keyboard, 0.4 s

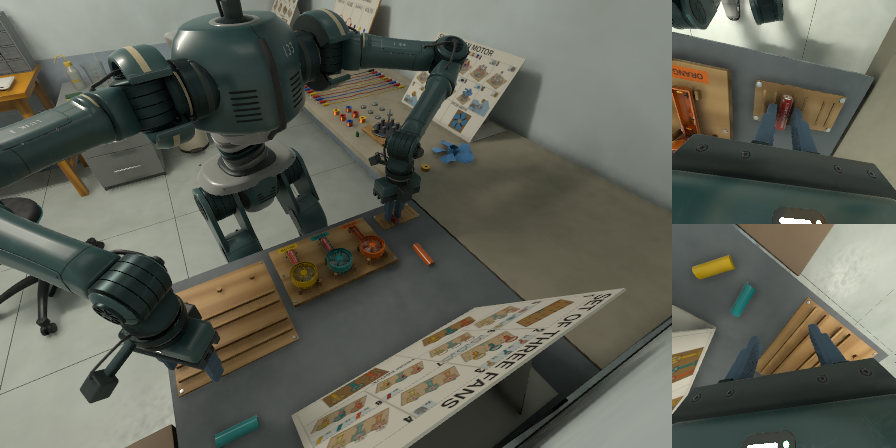R -229 499 204, 0 100 0, -97 0 24, 67. L 145 583 642, -1 100 0, 90 1 43, 21. Base. Camera 592, -1 69 72, 100 2 0

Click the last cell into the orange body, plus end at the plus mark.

L> r1 x21
